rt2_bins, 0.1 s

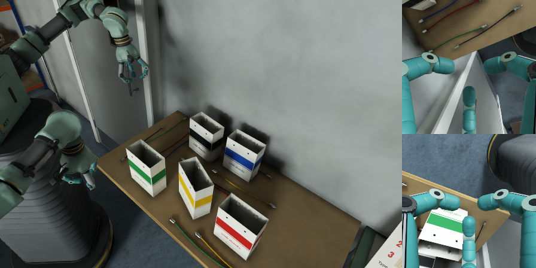R 410 -244 1116, -1 1 -100, -64 77 1, 25, tips 0 -21 133, 18 10 133, -18 10 133. L 519 215 1215, 21 -11 -97, -64 -77 -5, 40, tips 0 28 133, 25 -14 133, -25 -14 133. Base. Camera 705 -758 1801, 8 73 -68, 100 -6 6

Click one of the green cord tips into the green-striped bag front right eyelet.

0 128 128 128 128 128 128 209 128 128 128 128 128 128 128 128 128 128 128 128 128 128 128 183 128 128 128 128 128 128 128 128 128 132 115 134
